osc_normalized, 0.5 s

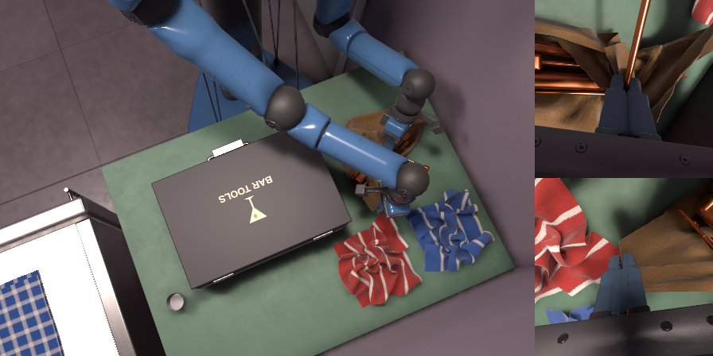R 586 149 63, 8 -9 -99, -96 24 -10, 2. L 447 228 56, 37 -31 -87, 42 -78 46, 5. Base. Camera 674 -210 1339, -21 8 -97, 37 93 0

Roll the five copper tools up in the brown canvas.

[-0.016, 0.012, -0.002, 0.003, 0.078, 0.393, 1.00, 0.000, 0.000, 0.000, 0.000, 0.000, 0.000, 0.98, 0.000, 0.000, 0.000]
